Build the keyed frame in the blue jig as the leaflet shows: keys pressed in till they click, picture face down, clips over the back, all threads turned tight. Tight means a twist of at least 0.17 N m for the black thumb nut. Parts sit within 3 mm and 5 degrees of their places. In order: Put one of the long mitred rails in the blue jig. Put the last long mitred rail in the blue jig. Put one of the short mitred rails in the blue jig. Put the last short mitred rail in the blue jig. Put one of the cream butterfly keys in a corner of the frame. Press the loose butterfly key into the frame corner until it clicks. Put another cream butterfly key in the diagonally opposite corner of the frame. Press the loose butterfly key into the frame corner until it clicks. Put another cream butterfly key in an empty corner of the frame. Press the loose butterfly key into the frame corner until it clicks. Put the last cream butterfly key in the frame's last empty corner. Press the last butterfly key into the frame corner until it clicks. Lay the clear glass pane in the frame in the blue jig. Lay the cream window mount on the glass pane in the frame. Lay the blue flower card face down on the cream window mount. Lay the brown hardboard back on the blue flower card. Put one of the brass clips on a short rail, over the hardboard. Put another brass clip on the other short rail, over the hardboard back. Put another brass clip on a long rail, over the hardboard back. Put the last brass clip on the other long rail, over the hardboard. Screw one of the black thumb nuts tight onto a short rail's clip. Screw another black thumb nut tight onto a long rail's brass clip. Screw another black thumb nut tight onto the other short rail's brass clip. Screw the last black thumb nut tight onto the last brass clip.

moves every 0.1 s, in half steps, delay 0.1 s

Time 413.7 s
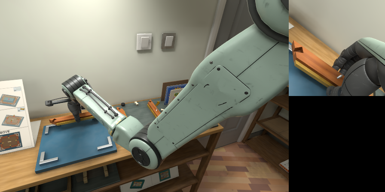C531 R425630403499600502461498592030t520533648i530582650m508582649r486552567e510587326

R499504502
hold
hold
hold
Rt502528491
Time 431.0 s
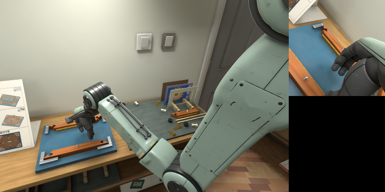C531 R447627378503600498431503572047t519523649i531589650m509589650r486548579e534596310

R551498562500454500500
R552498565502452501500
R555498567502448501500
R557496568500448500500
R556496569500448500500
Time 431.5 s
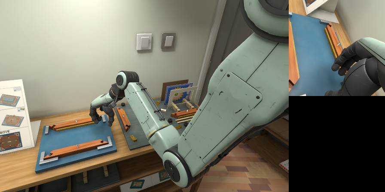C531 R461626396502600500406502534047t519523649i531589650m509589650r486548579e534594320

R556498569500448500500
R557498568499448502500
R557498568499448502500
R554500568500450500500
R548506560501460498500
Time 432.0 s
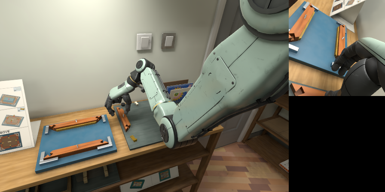C531 R477626414500600500401500484047t519523649i531589650m509589650r486548579e532586344

R537512544500474500500
R522514525500486500500
R510506511
hold
hold
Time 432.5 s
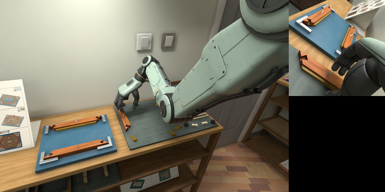C531 R486628425499600500407499462047t519523649i531589650m509589650r486548579e532577358

hold
R485514486
R475526473
R476536474
R484542483
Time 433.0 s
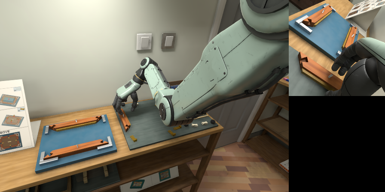C531 R483631422500600500407500463047t519523649i531589650m509589650r486548579e532579355

R491542492
R498532499
R502518501
hold
hold
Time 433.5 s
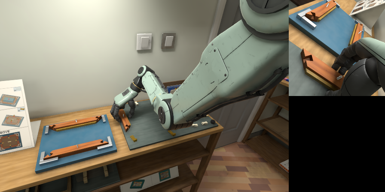C531 R481640420500600500407500463047t519523649i531589650m509589650r486548579e531580354

hold
Rt500502500i500498500m499497499
Rt500505500i500495500m499494499
Ri500495500
Rt500505500i500495500m500495500
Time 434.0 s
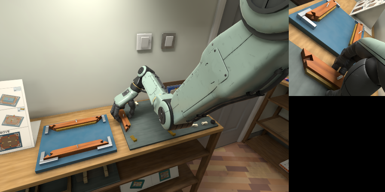C531 R481640420500600500407500463040t520526649i531585650m508585650r486548579e531580354

Rt500504500i500495500m500496500
Rt500504500i500495500m500496500
Rt500501500i500499500m501500500
Rt501512497i499495498m500495498r500500498
Rt502524493i498489497m500490496r500500496
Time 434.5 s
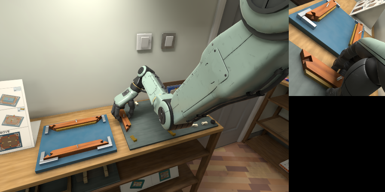C531 R481640420500600500407500463034t520529649i531581650m508581650r486548579e531580354

Rt503531489i498485495m499486494
R498496499t503530490r500500496
R500482500i498483495m499485494r500500497
R500466500m499485495r500501497
R500460500r500501497
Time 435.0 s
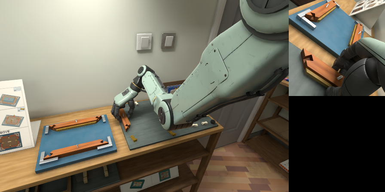C531 R481638420500600500407500463030t520532648i530581650m508581649r486548573e531580353

R500462500
R500476500r500501497
hold
hold
R495480497r500501498
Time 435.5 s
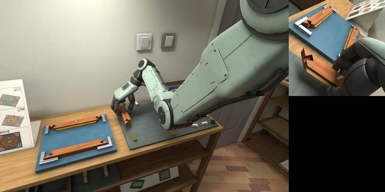C531 R481631420500600500407500463030t520532648i530581650m508581649r486550569e531580354

R486460492
R457460474
R429472454
R411484443
R401494439
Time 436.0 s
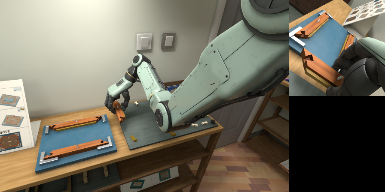C531 R472624414500600500407500463030t520532648i530581650m508581649r486551568e528581351

R399500438
R399500438
R400500437
R400500437
R399500438501500503500
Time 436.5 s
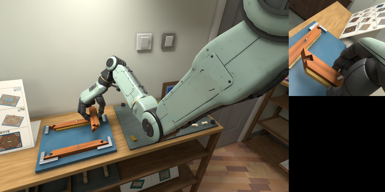C531 R445623397500600500407501463030t520532648i530581650m508581649r486551568e517582344

R399500438
R399500438
R401502439
R413516447
R428528456
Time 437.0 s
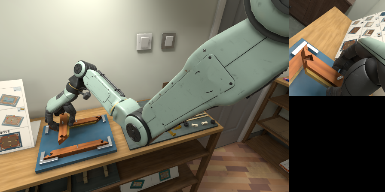C531 R417624380500600500407500462030t520532648i530581650m508581649r486551568e505580338

R451536470
R472534485t502530490r500501500
R489520495
hold
hold
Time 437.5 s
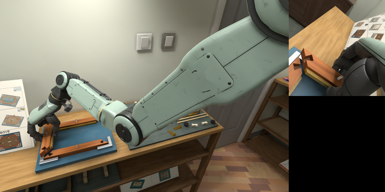C531 R405631373500600500407500462030t519532648i530581650m508581649r486552567e499578336

hold
hold
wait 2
R501500503
hold
hold
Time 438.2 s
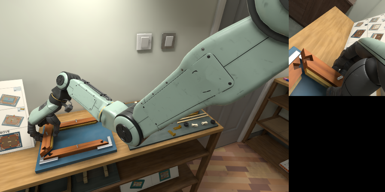C531 R405631373499600501407500463030t519532648i530581650m508581649r486552567e499578336

R500498500
hold
R500504500
R499514497502500501500
R501516498
R504510500
R506506501
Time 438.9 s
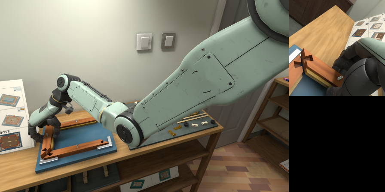C531 R405634373499600501407500463030t519532648i530581650m508581649r486552567e500578336

R504508500
R502512501
R500514500
R500512500
R500512500
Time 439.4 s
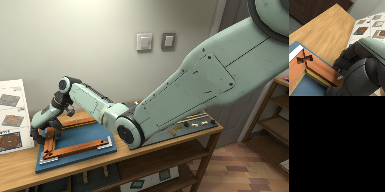C531 R406637373499600501407499463030t519532648i530581650m508581649r486552567e500578336

R500510500
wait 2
R500502500t501515496i500492498m500492497
Rt500499500i500499500m500499500
Ri500501500m500501500
hold
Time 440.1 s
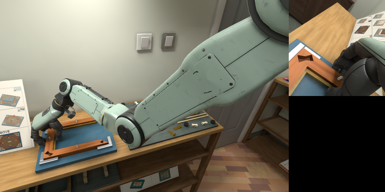C531 R406638373499600501407499463032t519530648i531581650m508581649r486552567e500578336

Rt500501500i500501500m500501500
Rt500499500i500501500m500501500
Rt500495500i500505500m500505500r500500501
Rt500492500i500508500m500508500r500498505
Ri500508500m500505500r500499506
Rt500494500i500506500r500499506
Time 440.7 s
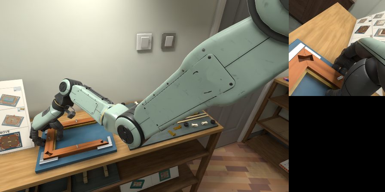C531 R406638373499600501407500463045t519524648i530588650m508589650r486551571e500578336

R500488500i500504500r500499506
R500464500r500498505
R508434502500504500500t500502500i500498500r500498504
R524408507500510500500t501509500i500497500m500497500r500499501
R546408514500518500500t500503500i500498500m500499500r500500501
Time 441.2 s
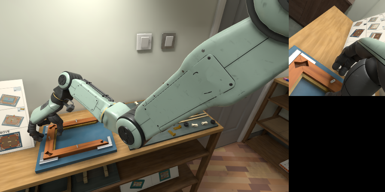C531 R407628374499600501406499465050t519522648i530592650m508589650r486548579e501579336

R574434522498528499500t500502500i500499500m500499500
R593460529498538499500t500498500i500498500m500501500
R608482534498544499500
R621496536499548497500
R627502538499550497500
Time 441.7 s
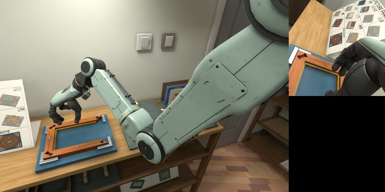C531 R430615381498600501400498496045t520524648i530589650m508588650r486548580e515587330

R627502538499552497500
R627502538499552497500
R629502539499550497500
R629502539499550497500
R627502538499552497500
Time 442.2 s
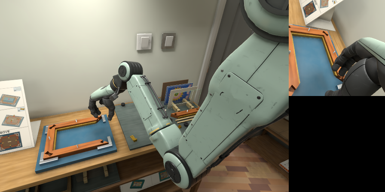C531 R465614391499600501410499543045t520524648i530588650m508588650r486548580e534595318

R627502538499552497500
R627502538499550497500
R628502541499550497500
R628502541499552497500
R629502539499552497500
